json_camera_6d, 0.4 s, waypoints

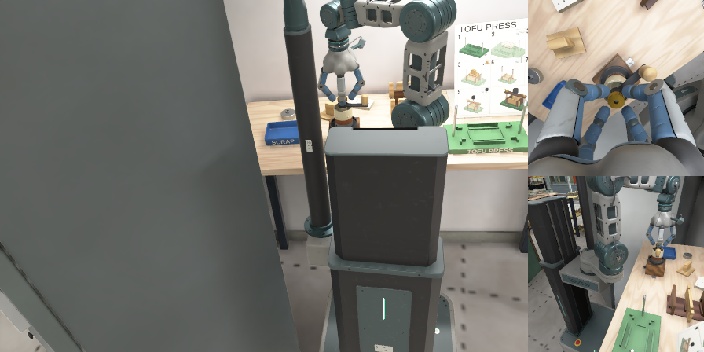R 244 -251 1400, 16 77 62, -11 64 -76, 37, tips 0 -28 157, 28 0 157, 0 28 157, -28 0 157. Base. Camera 891, -17 -77 -62
{"arm": {"position": [0.244, -0.251, 1.400], "rotation": [0.980, -0.059, -0.188, -0.108, 0.637, -0.763], "gripper": 0.037, "thumb": [0.000, -0.028, 0.157], "index": [0.028, 0.000, 0.157], "middle": [0.000, 0.028, 0.157], "ring": [-0.028, 0.000, 0.157]}, "base": [0.000, 0.000, 0.000]}

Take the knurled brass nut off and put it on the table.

{"arm": {"position": [0.244, -0.250, 1.400], "rotation": [0.567, 0.436, -0.699, -0.806, 0.466, -0.364], "gripper": 0.037, "thumb": [0.000, -0.028, 0.157], "index": [0.027, 0.000, 0.158], "middle": [0.000, 0.028, 0.157], "ring": [-0.028, 0.000, 0.157]}, "base": [0.000, 0.000, 0.000]}
